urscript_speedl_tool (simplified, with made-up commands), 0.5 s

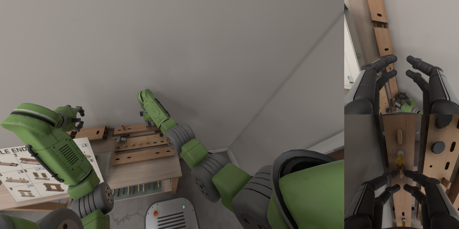R -153 663 488, -3 100 1, 15 2 -99, 13, tips 19 -16 146, 18 13 146, -18 12 146, -18 -11 146. L -435 407 331, -35 71 61, 7 -63 77, 19, tips 19 18 146, 18 -18 146, -18 -18 146, -18 18 146. Base. Camera 1587, 0 75 66, 100 0 0

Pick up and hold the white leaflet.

right: speedl(in_tool([-0.009, 0.054, -0.068, 0.01, 0.11, 0.07]), a=5)
right: rq_move(221)
right: set_thumb([0.000, 0.003, 0.001])
right: set_index([0.000, 0.000, 0.000])
right: set_middle([0.000, 0.002, 0.000])
right: set_ring([0.000, 0.000, 0.000])
left: speedl(in_tool([0.000, 0.000, 0.000, 0.00, 0.00, 0.00]), a=5)
left: rq_move(216)
left: set_thumb([0.000, 0.000, 0.000])
left: set_index([0.000, 0.000, 0.000])
left: set_middle([0.000, 0.000, 0.000])
left: set_ring([0.000, 0.000, 0.000])
set_base([0.000, 0.000, 0.000])
